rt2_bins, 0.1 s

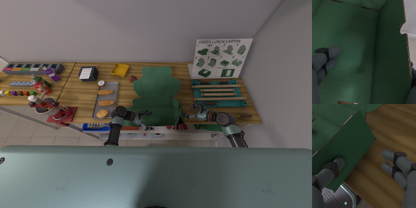R 425 -216 90, 53 53 -66, 65 -76 -10, 62, tips 0 -42 146, 12 37 147, -12 37 147. L 367 34 31, 5 -74 -67, -99 -14 9, 89, tips 0 55 145, 12 -46 147, -12 -56 146. Base. Head 1 62. Camera 110 -2 761, 47 1 -88, 1 -100 0

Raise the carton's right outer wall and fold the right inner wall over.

0 134 128 125 129 130 130 110 128 126 128 128 129 128 128 129 128 128 128 128 128 128 128 106 128 128 128 128 128 128 128 128 128 128 128 128 128 128
